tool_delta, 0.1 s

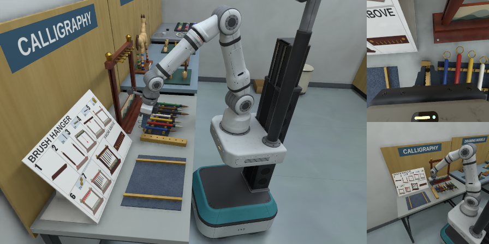R -169 604 872, -25 97 1, 6 1 100, 11. Base. Camera 687, 1 56 83, 100 -2 0

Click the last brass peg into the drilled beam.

R518537480502517500489 B500500500
